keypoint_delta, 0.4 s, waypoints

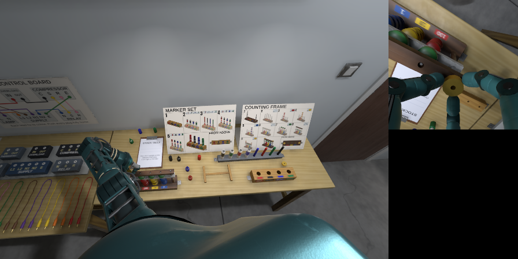R -317 772 341, 0 100 0, -100 0 -7, 29, tips 0 -23 150, 20 11 151, -20 12 151. Base. Head -35 52. Camera 1726, 0 79 62, 100 0 0

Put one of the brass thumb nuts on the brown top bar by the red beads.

R501501498479499543520499459t500499501i502501500m500500500 B500500500 E500500
